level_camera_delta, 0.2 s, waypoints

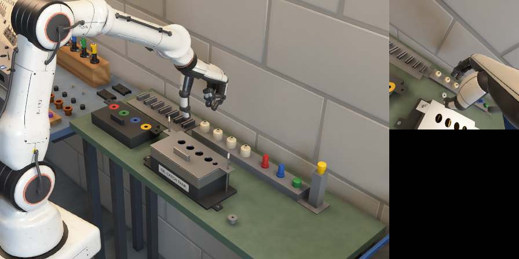R 36 895 1502, -1 100 -1, 74 1 68, 76, tips 22 17 177, 33 114 178, 9 115 178, -14 57 94, -30 56 84. Base. Camera 1059, 1 54 84, 100 -2 0

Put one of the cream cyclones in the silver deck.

R511509549502500499481t500509500i500488500m500488500r500500500l500500500
